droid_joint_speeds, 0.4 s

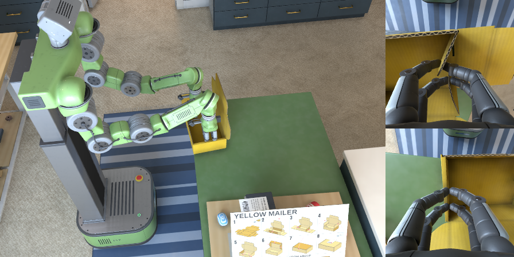R joints -12 10 64 35 53 -139 -31, 572 -95 894, 0 0 -100, -12 99 0, 0, tips 19 -7 147, 18 7 148, -18 7 147, -18 -7 147. L joints -10 -3 59 53 48 -133 -31, 540 120 839, 6 0 -100, -1 100 0, 0, tips 16 -10 139, 18 -23 144, -18 -6 140, -18 8 139. Torso joints 668. Base. Camera 472 -1213 2350, 1 63 -78, 100 -8 -5

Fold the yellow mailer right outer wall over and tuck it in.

[0.00, 0.01, -0.10, 0.04, -0.07, 0.10, -0.08, 1.00, 0.000, 0.014, -0.007, 0.000, -0.017, -0.009, 0.000, -0.017, -0.008, 0.000, 0.016, -0.008, 0.00, 0.01, -0.01, -0.01, 0.00, 0.01, 0.00, 1.00, 0.000, 0.000, 0.000, 0.000, 0.000, 0.000, 0.000, 0.000, 0.000, 0.000, 0.000, 0.000, 0.000, 0.000, 0.000, 0.000]
